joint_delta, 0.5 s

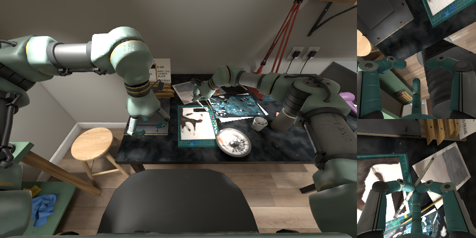R joints 90 28 -103 69 -89 51 -122, 695 -103 816, 37 45 -81, 81 -59 4, 4, tips 0 -14 132, 7 4 132, -7 5 132. L joints 105 30 -86 123 -110 113 -35, 378 97 940, 0 0 -100, -1 -100 0, 46, tips 0 31 133, 27 -15 133, -27 -15 132. Torso joints 244. Base. Head 0 47. Camera 106 -1 1279, 68 -1 -74, -1 -100 0

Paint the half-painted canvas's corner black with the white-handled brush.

R476431534328555550356496t500503499i496498497m504498497 L500500500500500500500499t500500500i499500500m501500500 B500500500
